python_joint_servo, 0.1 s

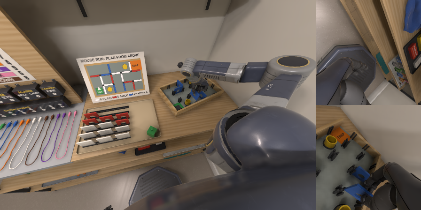R joints 67 96 -105 94 63 -94 115, 437 -461 977, -8 0 -100, 5 -100 0, 3, tips 15 35 124, 24 54 126, 6 54 125, -9 40 64, -21 39 57. L joints 1 -24 61 66 53 -98 -1, 99 250 686, 6 -99 -14, -40 -15 90, 96, tips 15 12 123, 21 -106 124, 4 -106 125, -13 -107 122, -28 -104 102. Torso joints 612. Base. Head -25 52. Camera 100 -32 1466, 55 -26 -79, -42 -91 0
right.servo_j([1.163, 1.674, -1.838, 1.642, 1.101, -1.639, 2.008])
right.gripper.move(0.003)
right.move_thumb(0.015, 0.035, 0.124)
right.move_index(0.024, 0.054, 0.126)
right.move_middle(0.006, 0.054, 0.125)
right.move_ring(-0.009, 0.040, 0.064)
right.move_little(-0.021, 0.039, 0.057)
left.servo_j([0.026, -0.421, 1.064, 1.150, 0.932, -1.705, -0.025])
left.gripper.move(0.096)
left.move_thumb(0.015, 0.012, 0.123)
left.move_index(0.021, -0.106, 0.124)
left.move_middle(0.004, -0.106, 0.125)
left.move_ring(-0.013, -0.107, 0.122)
left.move_little(-0.028, -0.104, 0.102)
torso.move(0.612)
base.move(0.000, 0.000, 0.000)
head.move(-0.435, 0.913)

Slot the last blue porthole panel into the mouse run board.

right.servo_j([1.145, 1.674, -1.840, 1.622, 1.113, -1.655, 1.991])
right.gripper.move(0.000)
right.move_thumb(0.016, 0.038, 0.124)
right.move_index(0.023, 0.052, 0.125)
right.move_middle(0.006, 0.052, 0.125)
right.move_little(-0.021, 0.039, 0.058)
left.servo_j([0.025, -0.421, 1.064, 1.149, 0.933, -1.705, -0.027])
